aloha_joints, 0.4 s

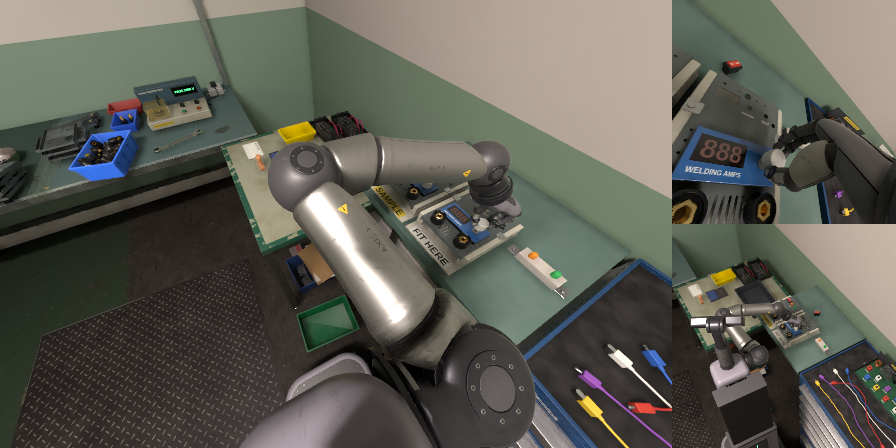R joints 110 -20 -86 128 63 -45 17, 242 -470 90, 0 0 -100, -47 -89 0, 19, tips 12 22 104, 20 54 105, 5 54 105, -9 36 47. Torso joints 801. Base. Head -26 54. Camera 116 -34 504, 53 -26 -81, -44 -90 0
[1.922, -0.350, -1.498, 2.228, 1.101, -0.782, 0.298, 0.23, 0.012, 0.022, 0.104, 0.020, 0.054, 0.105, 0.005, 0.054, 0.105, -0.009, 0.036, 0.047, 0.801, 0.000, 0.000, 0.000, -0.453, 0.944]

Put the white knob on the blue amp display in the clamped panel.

[1.916, -0.347, -1.470, 2.241, 1.129, -0.758, 0.291, 0.05, 0.014, 0.041, 0.098, 0.019, 0.045, 0.102, 0.004, 0.045, 0.101, -0.009, 0.035, 0.048, 0.801, 0.000, 0.000, 0.000, -0.452, 0.944]
